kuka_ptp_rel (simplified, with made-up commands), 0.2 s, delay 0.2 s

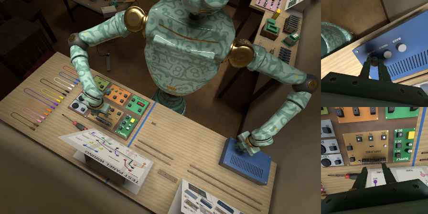R joints 46 61 -61 110 95 -100 76, 396 -320 132, 0 0 -100, 0 100 0, 41. L joints 27 88 -59 109 93 -67 -5, 304 474 107, 0 0 -100, 75 66 0, 21. Torso joints 397. Base. Camera 689 29 1034, -45 -6 -89, -31 94 10

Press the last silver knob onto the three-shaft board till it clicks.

L: PTP_REL {A1 -0.04, A2 -0.35, A3 -0.03, A4 -0.43, A5 -0.13, A6 0.05, A7 -0.17}
L: GRIP(0.0)
